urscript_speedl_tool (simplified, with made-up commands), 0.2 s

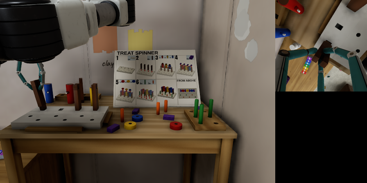R -421 163 749, -2 99 15, 1 15 -99, 17, tips 0 -18 199, 11 6 200, -12 6 201. Camera 287, 0 24 97, 100 1 0

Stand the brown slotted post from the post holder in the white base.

speedl(in_tool([0.026, 0.003, 0.002, 0.04, -0.22, 0.03]), a=5)
rq_move(252)
set_thumb([0.000, 0.000, 0.000])
set_index([0.000, 0.000, 0.000])
set_middle([0.000, 0.000, 0.000])
